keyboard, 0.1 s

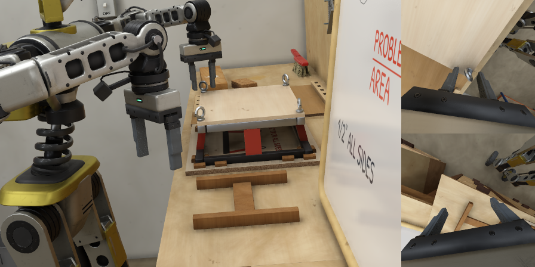R -107 329 1000, 0 100 0, -60 0 80, 99. L -25 350 1676, -1 100 0, -96 -1 -28, 43. Base. Camera 492, -3 28 96, 100 10 0

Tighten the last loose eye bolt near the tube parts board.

-
